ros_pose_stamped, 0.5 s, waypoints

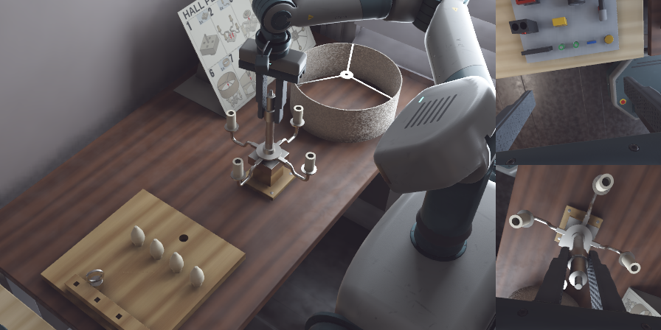R 541 -327 207, 0 0 -100, 97 23 0, 27. L 387 488 358, 0 0 -100, 0 -100 0, 128. Base. Camera -60 542 1127, 42 -56 -71, -79 -61 0
right_pose: {position: {x: 0.5415, y: -0.3271, z: 0.2074}, orientation: {x: 0.622, y: 0.783, z: 0.000, w: 0.001}}
right_gripper: {position: 0.0268}
left_pose: {position: {x: 0.3873, y: 0.4885, z: 0.3584}, orientation: {x: 1.000, y: 0.001, z: 0.000, w: 0.001}}
left_gripper: {position: 0.1280}
base: {forward: 0.0000, left: 0.0000, turn_left: 0.000}

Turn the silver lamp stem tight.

right_pose: {position: {x: 0.5417, y: -0.3272, z: 0.2073}, orientation: {x: 0.964, y: 0.267, z: -0.001, w: 0.001}}
right_gripper: {position: 0.0000}
left_pose: {position: {x: 0.3876, y: 0.4886, z: 0.3582}, orientation: {x: 1.000, y: 0.001, z: -0.001, w: 0.000}}
base: {forward: 0.0000, left: -0.0001, turn_left: 0.001}
